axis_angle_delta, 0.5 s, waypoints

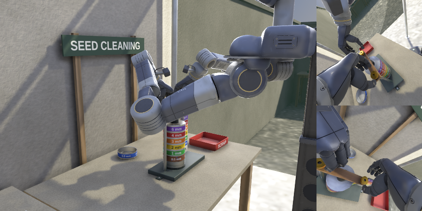R 453 -86 300, 0 0 -100, 98 -18 0, 44, tips 15 17 125, 21 76 125, 4 77 125, -12 77 121, -27 79 109. L 453 62 300, 0 0 -100, 18 98 0, 44, tips 15 -18 124, 21 -76 125, 4 -76 125, -12 -77 121, -28 -79 109. Base. Camera -150 999 561, 55 -81 -21, -83 -56 0

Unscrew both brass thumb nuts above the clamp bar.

right position: -0.2 -0.2 -1.6; gripper: 3.6; thumb: 0.0 0.5 0.0; index: 0.0 -0.4 0.0; middle: 0.0 -0.4 0.0; ring: 0.0 -0.4 0.0; little: 0.0 -0.4 0.0
left position: -0.2 0.0 -1.6; gripper: 3.6; thumb: 0.0 -0.5 0.0; index: 0.0 0.5 0.0; middle: 0.0 0.4 0.0; ring: 0.0 0.5 0.0; little: 0.0 0.3 0.0
base: 0.0 0.0 0.0
